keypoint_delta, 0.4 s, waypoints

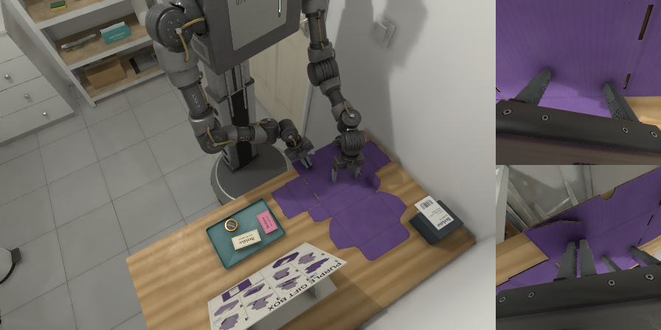R 193 1083 647, 45 86 -24, 83 -32 45, 7. L 345 1095 584, 4 98 -21, 98 0 18, 84. Base. Camera 1851, -5 86 51, 100 6 0

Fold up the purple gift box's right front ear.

R484433501418502449479515483 L499511501505500501496500500 B500500500
